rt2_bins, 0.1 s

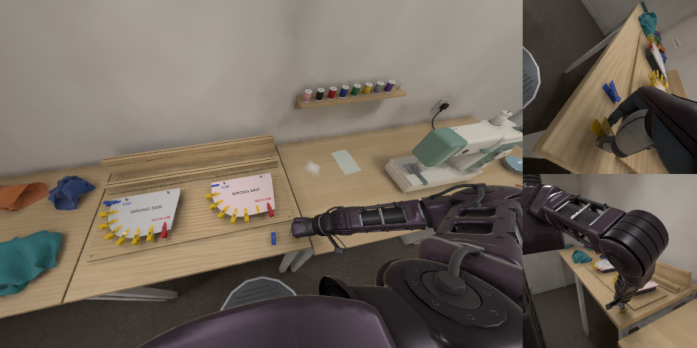R 301 -192 20, 25 -4 -97, 14 99 0, 4, tips 12 28 105, 13 53 105, 5 37 60, -8 34 53, -18 33 48. Base. Head -12 53. Camera 122 -19 671, 58 -12 -80, -21 -98 0

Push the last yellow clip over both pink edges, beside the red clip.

0 134 145 134 129 136 132 255 128 127 128 128 129 128 128 128 128 128 128 128 128 128 127 128 128 128 128 128
